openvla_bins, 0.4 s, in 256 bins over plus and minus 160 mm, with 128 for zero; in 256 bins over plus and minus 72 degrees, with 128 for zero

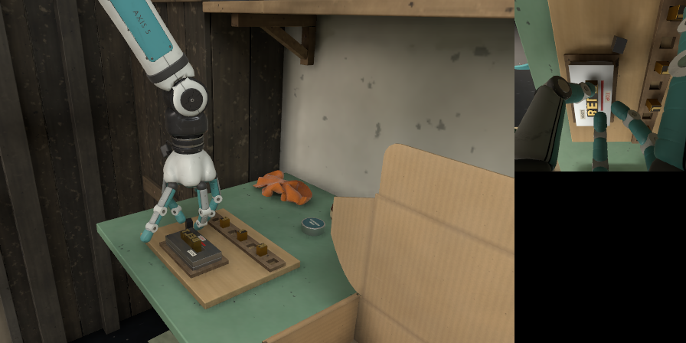R -133 96 831, -1 93 38, 96 12 -27, 30, tips 0 -23 147, 112 -36 130, 13 18 147, -14 19 146, -113 -37 129. Camera 478, 2 -93 -36

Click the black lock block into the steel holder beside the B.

117 115 161 124 190 155 48 128 128 128 128 128 128 128 128 128 128 128 128 128 128 128
